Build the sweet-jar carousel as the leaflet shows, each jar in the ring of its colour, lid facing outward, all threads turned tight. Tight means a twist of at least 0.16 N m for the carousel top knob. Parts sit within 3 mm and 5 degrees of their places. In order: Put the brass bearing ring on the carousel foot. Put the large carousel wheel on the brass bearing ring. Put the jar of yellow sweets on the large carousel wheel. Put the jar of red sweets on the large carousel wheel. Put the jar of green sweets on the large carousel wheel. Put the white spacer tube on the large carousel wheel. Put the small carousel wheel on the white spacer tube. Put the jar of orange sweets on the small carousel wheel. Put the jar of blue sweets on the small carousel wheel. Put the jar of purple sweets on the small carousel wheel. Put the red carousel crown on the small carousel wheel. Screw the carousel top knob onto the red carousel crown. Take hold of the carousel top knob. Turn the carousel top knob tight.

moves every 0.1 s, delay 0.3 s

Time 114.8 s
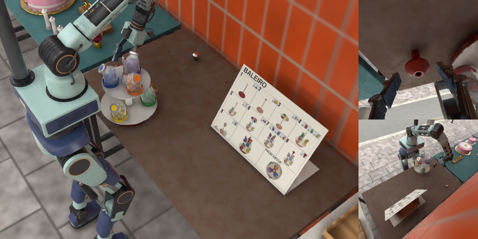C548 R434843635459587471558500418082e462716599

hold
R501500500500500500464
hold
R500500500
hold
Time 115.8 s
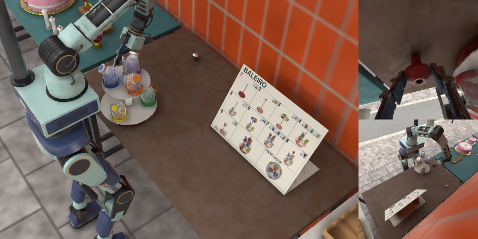C548 R433846635460587472557500418055e463717599

R500470500
R500456500
R500447500
R500443500
R501443499e489469480
R501446497e489472479
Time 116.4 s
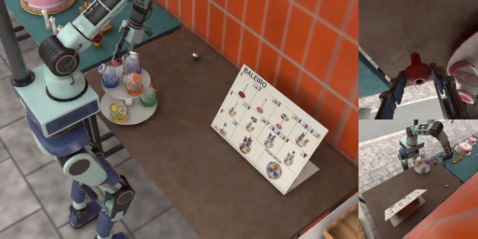C548 R433834635460587472557500418055e460708595

R502448493
R505451482
R508453471
R511457463
R512461459
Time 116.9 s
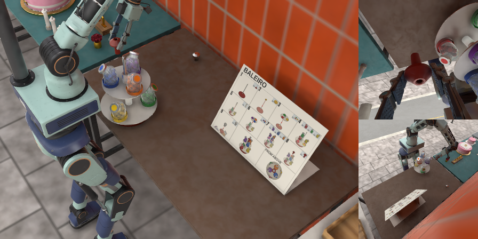C548 R434801633460588473557500418055e451686580

R512463456
R513466454
R513468453
R513469454
R513474457
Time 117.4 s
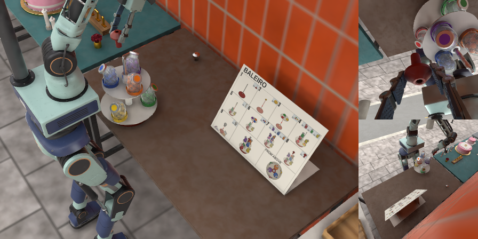C548 R439781614460588473557501418055e439673564

R511480462
R508491472
R506499482
R503502492
hold
